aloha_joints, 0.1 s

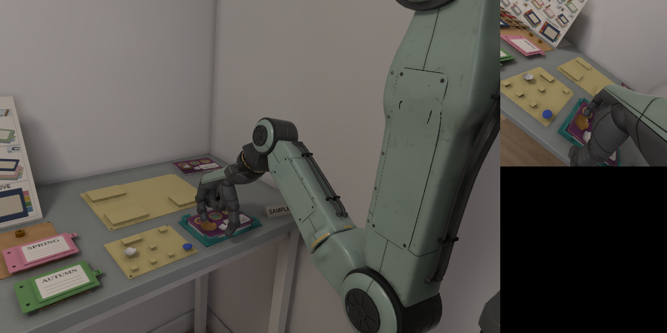R joints 9 -9 127 13 -85 -13, 481 5 37, -4 7 -100, 99 14 -3, 45, tips 19 12 146, 19 100 148, 8 52 89, -13 48 79. Torso joints 685. Base. Camera -110 393 461, 72 -58 -37, -60 -80 8
[0.163, -0.151, 2.222, 0.235, -1.490, -0.231, 0.39, 0.019, 0.012, 0.146, 0.019, 0.100, 0.148, 0.008, 0.052, 0.089, -0.013, 0.048, 0.079, 0.685, 0.000, 0.000, 0.000]

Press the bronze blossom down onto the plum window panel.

[0.175, -0.190, 2.259, 0.238, -1.488, -0.330, 0.40, 0.021, 0.012, 0.148, 0.019, 0.101, 0.150, 0.008, 0.053, 0.089, -0.013, 0.048, 0.079, 0.685, 0.000, 0.000, 0.000]
